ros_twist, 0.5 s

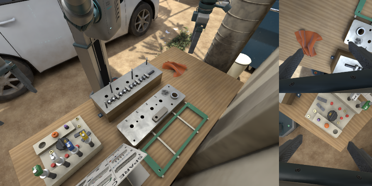R 81 -689 1092, 0 0 -100, 0 -100 0, 128. L 633 -66 1077, 0 0 -100, 0 -100 0, 128. Base. Camera 561 -787 1482, -18 58 -79, 95 32 1

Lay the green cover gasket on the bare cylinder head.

right_twist: {linear: {x: -0.001, y: -0.003, z: -0.002}, angular: {x: 0.00, y: 0.00, z: 0.00}}
right_gripper: {position: 0.128}
left_twist: {linear: {x: -0.001, y: -0.003, z: 0.000}, angular: {x: 0.00, y: 0.00, z: 0.00}}
left_gripper: {position: 0.128}
cmd_vel: {linear: {x: -0.025, y: -0.098}, angular: {z: -0.525}}
